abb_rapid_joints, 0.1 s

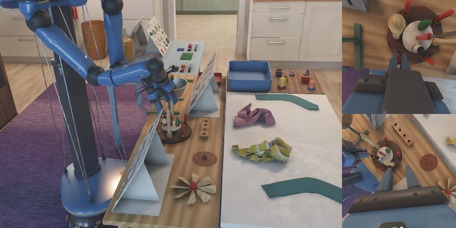R joints -21 42 69 25 -102 115, 614 91 269, -4 43 -90, 100 7 0, 35. L joints -11 -9 115 -13 -94 43, 426 197 108, 24 17 -95, 56 -83 -1, 13. Torso joints 702. Base. Camera 1662 -981 999, -62 63 -47, 73 69 -4
T_ROB_R: MoveAbsJ [-21.2,42.5,69.2,25.3,-102.5,114.5], vmax, fine, tool0;
T_ROB_R: g_MoveTo 35.4;
T_ROB_L: MoveAbsJ [-11.1,-8.6,115.1,-12.6,-94.3,42.8], vmax, fine, tool0;
T_ROB_L: g_MoveTo 13.0;
Set_torso [701.6];
Set_base [0.0,0.0,0.0];

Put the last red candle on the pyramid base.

T_ROB_R: MoveAbsJ [-21.2,42.5,69.1,25.3,-102.4,114.5], vmax, fine, tool0;
T_ROB_L: MoveAbsJ [-11.6,-8.7,114.4,-12.4,-93.6,43.6], vmax, fine, tool0;
T_ROB_L: g_MoveTo 8.2;
